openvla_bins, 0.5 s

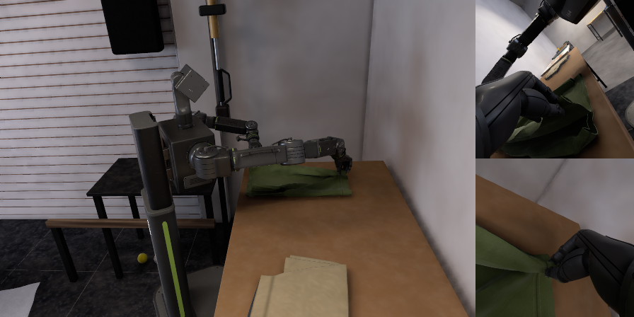R 476 60 1700, 9 89 44, 65 -39 66, 1, tips 11 30 105, 15 44 105, 4 45 106, -11 39 103, -24 40 92. L 82 11 1852, 11 99 -7, -3 7 100, 0, tips 12 -34 106, 17 -46 106, 4 -43 106, -11 -38 103, -23 -40 92. Base. Camera 888, -8 -90 -43

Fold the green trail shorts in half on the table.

129 139 139 127 128 129 0 128 128 128 128 128 128 128 128 128 128 128 128 128 128 128 129 143 137 111 122 124 0 128 128 128 128 128 128 128 128 128 128 128 128 128 128 128 128 128 128
